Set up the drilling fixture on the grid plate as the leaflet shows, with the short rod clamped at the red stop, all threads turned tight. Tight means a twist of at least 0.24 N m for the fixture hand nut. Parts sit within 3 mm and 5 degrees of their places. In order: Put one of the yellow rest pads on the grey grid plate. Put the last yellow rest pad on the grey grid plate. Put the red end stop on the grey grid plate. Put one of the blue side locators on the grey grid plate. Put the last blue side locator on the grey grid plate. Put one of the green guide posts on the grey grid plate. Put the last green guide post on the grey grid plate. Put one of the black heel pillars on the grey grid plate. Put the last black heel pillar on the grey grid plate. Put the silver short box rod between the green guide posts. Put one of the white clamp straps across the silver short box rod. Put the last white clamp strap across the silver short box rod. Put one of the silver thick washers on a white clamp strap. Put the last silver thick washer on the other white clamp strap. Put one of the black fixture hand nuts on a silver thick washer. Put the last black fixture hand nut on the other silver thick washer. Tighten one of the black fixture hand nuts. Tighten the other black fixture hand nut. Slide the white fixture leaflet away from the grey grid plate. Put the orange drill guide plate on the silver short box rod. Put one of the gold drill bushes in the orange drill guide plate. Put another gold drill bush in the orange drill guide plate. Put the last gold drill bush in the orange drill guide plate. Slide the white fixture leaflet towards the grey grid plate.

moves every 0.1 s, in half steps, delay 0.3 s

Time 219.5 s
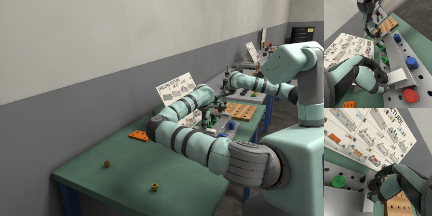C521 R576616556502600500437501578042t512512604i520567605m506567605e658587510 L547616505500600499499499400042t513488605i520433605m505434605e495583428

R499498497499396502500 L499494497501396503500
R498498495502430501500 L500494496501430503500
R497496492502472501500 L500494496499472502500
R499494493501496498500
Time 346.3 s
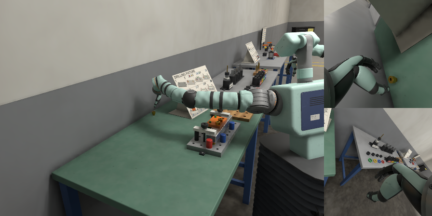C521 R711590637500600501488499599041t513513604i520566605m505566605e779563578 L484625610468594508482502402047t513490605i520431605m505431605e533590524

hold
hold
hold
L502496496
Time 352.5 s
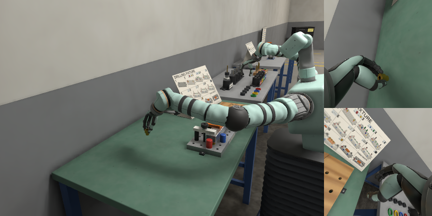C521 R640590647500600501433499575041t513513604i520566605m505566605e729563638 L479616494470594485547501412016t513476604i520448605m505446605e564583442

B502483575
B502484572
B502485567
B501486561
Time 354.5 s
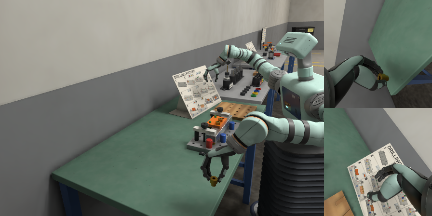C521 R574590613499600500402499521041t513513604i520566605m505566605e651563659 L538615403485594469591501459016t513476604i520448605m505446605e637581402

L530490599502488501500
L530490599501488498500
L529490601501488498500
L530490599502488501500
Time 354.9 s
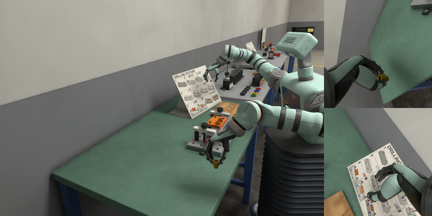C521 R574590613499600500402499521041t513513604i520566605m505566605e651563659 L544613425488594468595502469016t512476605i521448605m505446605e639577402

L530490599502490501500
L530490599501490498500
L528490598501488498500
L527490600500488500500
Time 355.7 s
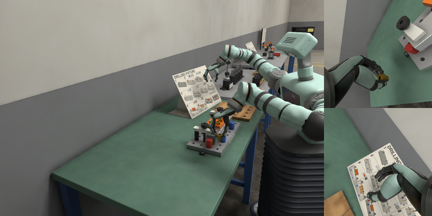C521 R574590613499600500402499521041t513513604i520566605m505566605e651563659 L556610469493594466599502486016t512476605i521449605m505445605e619579413

L530490599502490501500
L531490597500490500500
L531490597500490500500t501487496
L530490599503488499500
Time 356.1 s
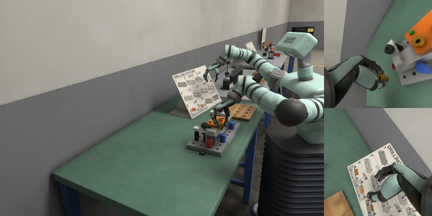C521 R574590614499600500402499521041t513513604i520566605m505566605e651563659 L563609491496594466600502494016t512476605i521449605m505445605e605573429

L530492599503488499500
L530496594502488501500e485470607
L528506589502488501500e493484605
L526516581500490500500e497494593
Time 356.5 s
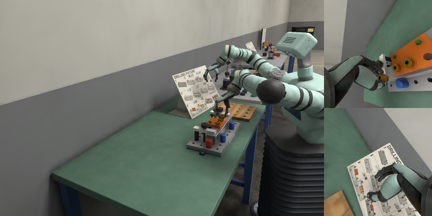C521 R574590614499600500402499521041t513513604i520566605m505566605e651563659 L569608513499594466600502503016t512476604i521448605m505445605e597562451

L519524555502494501500
L512530529503496499500
L506520510
hold
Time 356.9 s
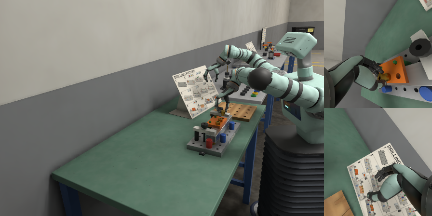C521 R574590614499600500402499521041t513513604i520566605m505566605e651563659 L574610532502594465599502511016t512476604i521448605m505445605e596556474

L504498497502500501500
Lt502488497m500508497
L501496498
L501496498
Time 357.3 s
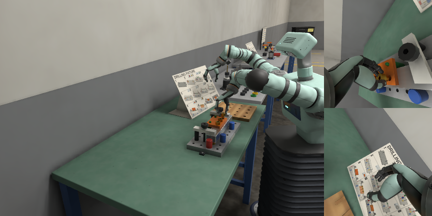C521 R574590614499600500402499520041t513513604i520566605m505566605e651563659 L575614535503594466599502513016t512476604i521448605m505445605e595558479

L503498499504500505500t501489497m499507497
L502500501507500508500t501491498i498503499m499506498
hold
L501498498
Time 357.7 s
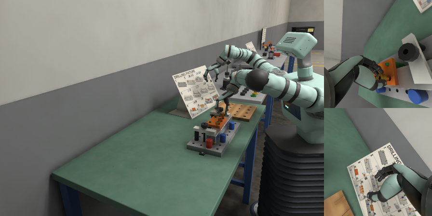C521 R574590614499600500402499521041t513513604i520566605m505566605e651563659 L575614535502594467599502513016t513476605i521448605m506445605e595558479

L502502496m500505498
L504504497
L503504499
L503504499
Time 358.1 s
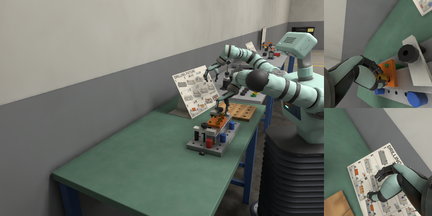C521 R574590614499600500402499521041t513513604i520566605m505566605e651563659 L575615535499595469599505513017t514477605i520448605m505446605e595558479

L502502496
L502500496
L501498498502500501500t499491498i500503499
hold
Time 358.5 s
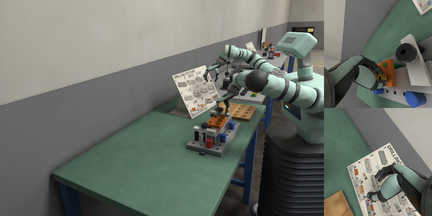C521 R574590614499600500402499521041t513513604i520566605m505566605e651563659 L575617535499595469599505513017t514477605i520448605m505446605e595559479

hold
hold
hold
L502498496
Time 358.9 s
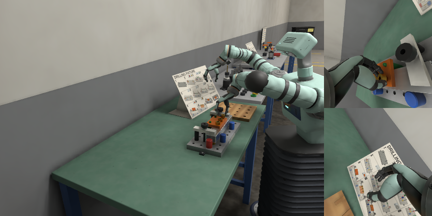C521 R574590614499600500402499521041t513513604i520566605m505566605e651563659 L575617535499595470599505513017t513477605i520448605m505446605e595559479

L501498494
hold
hold
L502502496t500489497
L502508496t500487496i499504499m500505498
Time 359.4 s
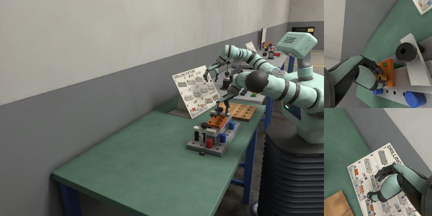C521 R574590614499600500402499521041t513513604i520566605m505566605e651563659 L575617535499595470599505513017t513477605i520448605m505446605e595559478

L501508498t501486496m500506498
L501506498
hold
L500500496
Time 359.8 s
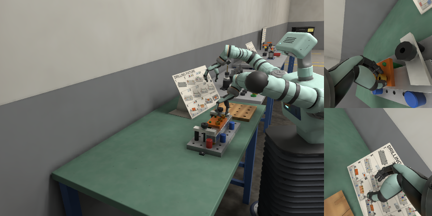C521 R574590614499600500402499521041t513513604i520566605m505566605e651563659 L575618535499595470599505513017t513477605i520449605m505446605e594560478

hold
hold
R507488526499506497500 L502498496t500490497i499503499m500505498
R512478558497512494500 Lt500497499i500501499m500502499
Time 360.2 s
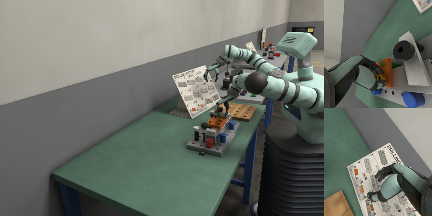C521 R574590614499600500402499521041t513513604i520566605m505566605e651563659 L575619535499595470599505513016t513476605i520448605m505446605e594561478

R517470579496516491500 L502496496t500501500i500499500m500499500
R520468587496520491500 Lt500501500m500498500
R520468592497520492500 L501494498t500501500i500498500m500498500
R520468592498520490500 L502492496t500502500i500497500m500497500
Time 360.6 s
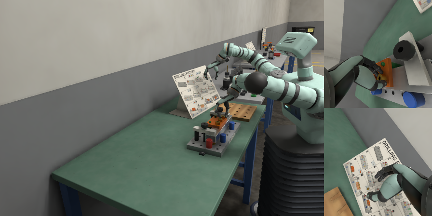C521 R576587623503600498404503526041t513513604i520566605m505566605e655562660 L575619535499595470599505513018t513477604i520448605m505446605e594561478

R520466592497520489500 L502478488t500505500i500493500m500495500e500498491
R520466592497520489500 L501464476t500511500i500488501m500490500
R520468592498520490500 L499456450505504498500t500514500i500484500m500486500
R520468592498520490500 L499454428512506499500t500512500i500486500m500487500
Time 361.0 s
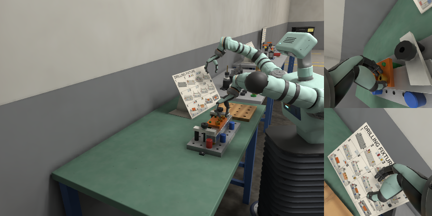C521 R580581643509599494409511540041t513513604i520566605m505566605e662562660 L575618534499595469599505513023t513480605i520445605m505443605e594560478

R516468590498520490500 L500454414516508499500e511510384
R511470587498518490500 L497452410517508498500e520520380
R496478577498514490500 L497452410514508498500e530520387
R480488564496510491500 L498454413514508498500i500499500
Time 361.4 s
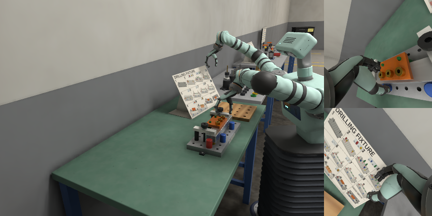C521 R584575662515598489416519551041t513513604i520566605m505566605e663561660 L574610525498597474599504511049t513492605i520430605m505430606e596557464

R466498552496506491500 L496456412515508497500
R457500543497502492500 L495456410515508497500
R456500536499500493500 L497460415514506498500
R462502525499500493500 L500468426513506498500
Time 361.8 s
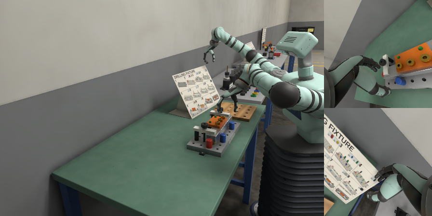C521 R582571681521596481425528559041t513513604i520566605m505566605e653561659 L573599504498599488600502503056t513495605i520426605m505426605e603561438

R478502511500500496500 L500484444508504497500e539522455
L500496462503502499500
L502500483
L503498495500500500500
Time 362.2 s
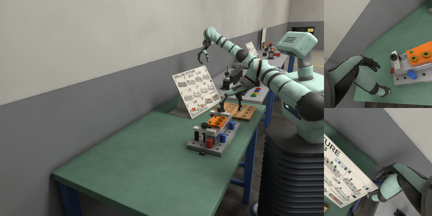C521 R574572688527594477427535558041t513513604i520566605m505566605e634559651 L572592487500600499600500498056t513495605i520426605m505426605e616565419

hold
hold
L503498499
hold
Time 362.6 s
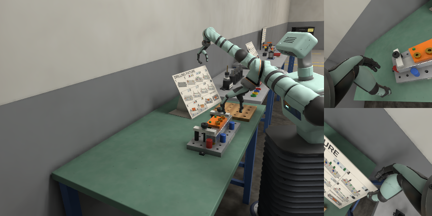C521 R573572689527594478427535558041t513513604i520566605m505566605e632558649 L572592484500600500600500497056t513495605i520426605m505426605e620568415

R503496495
R504496493
R504496493
hold
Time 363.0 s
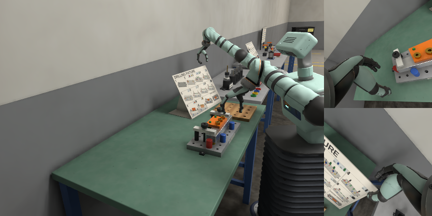C521 R573572688527594479427534559041t513513604i520566605m505566605e632558649 L572592484500600500600500497056t513495605i520426605m505426605e620567415

hold
R504512497
R504528497
R505532498
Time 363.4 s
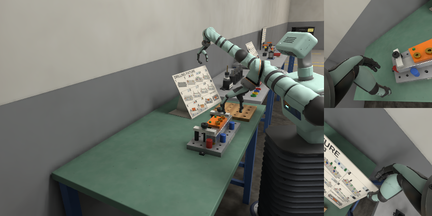C521 R573572688527594479427534559041t513513604i520566605m505566605e632559649 L572592484500600500600500497056t513495605i520426605m505426605e620567415

R505532498
R505532498
R504530497
R504516497
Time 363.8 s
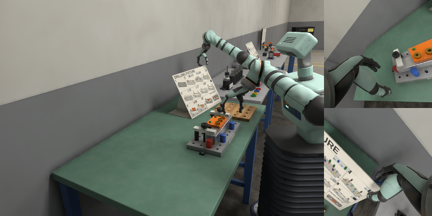C521 R573577688527594479427534559041t513513604i520566605m505566605e636562653 L572592484500600500600500497056t513495605i520426605m505426605e620567415

R504502497
hold
hold
Rt500504500i500497500m500497500
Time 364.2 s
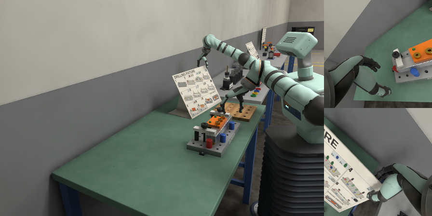C521 R574584688527594479427534559041t513513604i520566605m505566605e640565656 L572592484500600500600500497056t513495605i520426605m505426605e620567415

Rt500506500i500495500m500495500
Rm500495500
Rt500504500i500495500m500495500
Rt500504500i500495500m500495500
Rm500495500
Rt500503500i500495500m500495500
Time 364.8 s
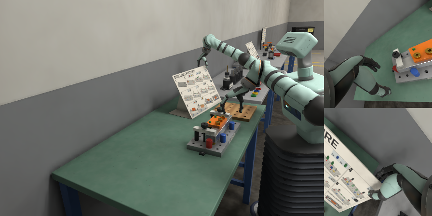C521 R574584688527594479427534559031t513518604i520561605m505561605e640565656 L572592484500600500600500497056t513495605i520426605m505426605e620567415

Rt500504500i500495500m500495500
Rt500504500m500495500
Rt500504500i500495500m500495500
Rt500504500i500495500m500495500
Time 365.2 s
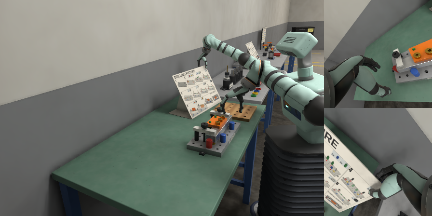C521 R574584688527594479427534559022t513521604i520555605m505555605e640565656 L572592484500600500600500497056t513495605i520426605m505426605e620567415

Rt500504500i500495500m500495500
Rt500504500i500495500m500495500
Rt500504500i500495500m500495500
Rt500504500i500495500m500495500
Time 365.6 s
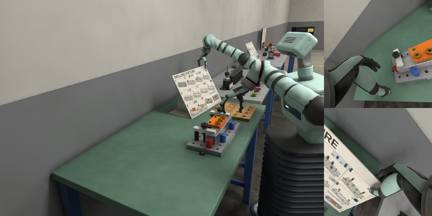C521 R574584688527594479427534559011t513526604i520550605m505549605e640565656 L572592484500600500600500497056t513495605i520426605m505426605e620567415

Rt499504500i500495500
Rt499505500m500500499
Rt500506498i499497498m500497498
Rt502515493i497492496m499492495
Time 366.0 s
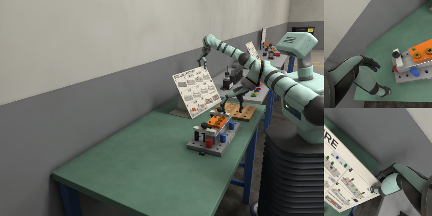C521 R574584688527594479427534559002t513530604i520545606m505544606e640565656 L572592484500600500600500497056t513495605i520426605m505426605e620567415

Rt503524488i496488494m499487493
Rt503525488i496487494m499487493
hold
hold
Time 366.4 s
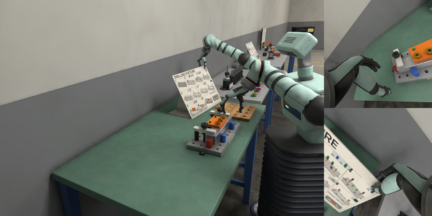C521 R574584688527594479427534559000t513532604i520543605m505543605e640565656 L572592484500600500600500497056t513495605i520426605m505426605e620567415

hold
R503494499
hold
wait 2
R492496480
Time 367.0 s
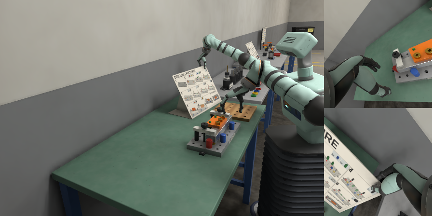C521 R574584688527594479427534559000t512533604i520543605m503543605e640565656 L572592484500600500600500497056t513495605i520426605m505426605e620567415

R483496464500498500500
R477494458
R475494458499498502500
R476496456
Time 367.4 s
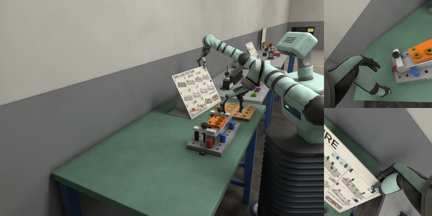C521 R572584686527594479426534558000t512533604i520543605m503543605e639565656 L572592484500600500600500497056t513495605i520426605m505426605e620567415

R477496457500498500500
R477494458
R475494458500498500500
R476496456
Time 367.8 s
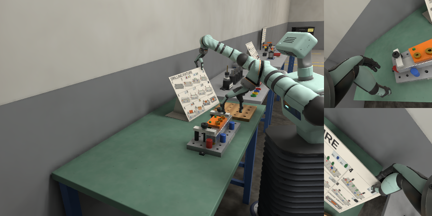C521 R566584677527594479425534557000t512533604i520543605m503543605e637566655 L572592484500600500600500497056t513495605i520426605m505426605e620567415

R476496456500498500500
R477496458
R477496458499498502500
R477496458499498502500
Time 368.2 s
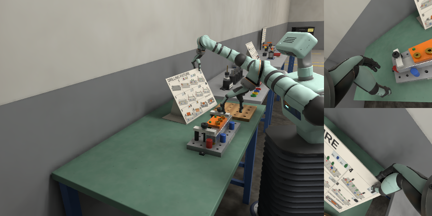C521 R560584668528594479425535556000t512533604i520543605m503543605e633566652 L572592484500600500600500497056t513495605i520426605m505426605e620567415

R478494459502498501500e478494482
R479494462502498501500e476490481
R484496469500498500500
R492496480i496487493
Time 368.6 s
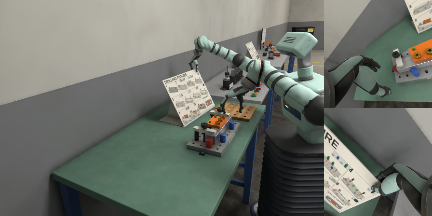C521 R554584659528594480424534555000t512533604i520543605m503543605e628565649 L572592484500600500600500497056t513495605i520426605m505426605e620567415

hold
hold
hold
hold
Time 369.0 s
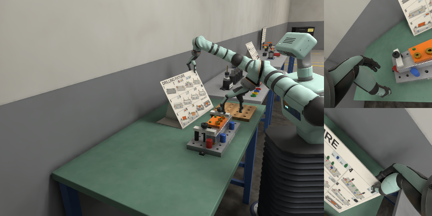C521 R551584654528594481423534554000t512533604i521542605m503542605e625564647 L572592484500600500600500497056t513495605i520426605m505426605e620568415

hold
R495496484500498500500
R485496468499496502500
R480496460499496502500i494486493
R481494459500496500500
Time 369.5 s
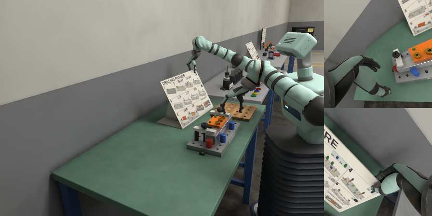C521 R551584654528594480423534554000t513532604i522542605m503542605e625564647 L572592484500600500600500497056t513495605i520426605m505426605e620568415

R481494459500496500500
R481496459
R481496459500496500500t504524488i498487494
R481496459
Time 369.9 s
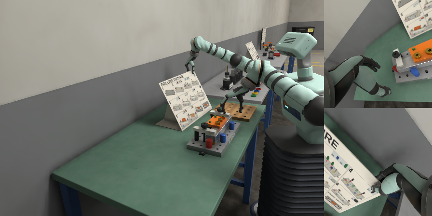C521 R547584648528594481422534552000t512533604i520542605m503542605e621564643 L572592484500600500600500497056t513495605i520426605m505426605e620568415

R482496461500496500500
R482496461
R484496465501498503500
R488496471501498503500
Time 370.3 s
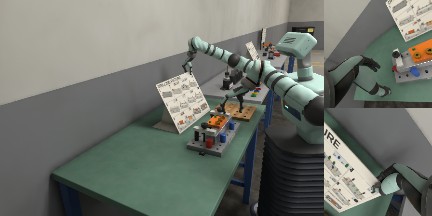C521 R542584638529594482420534550000t511533604i516543605m503543605e616563638 L572592484500600500600500497056t513495605i520426605m505426605e620568415

R495496484500498500500
R501496494
hold
hold
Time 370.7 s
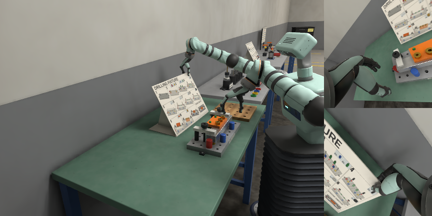C521 R537584631529594483419534548000t512533604i515543605m503543605e612563634 L572592484500600500600500497056t513495605i520426605m505426605e620568415

hold
hold
R504498500t503523489
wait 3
Rt501512495i501492497m501493496
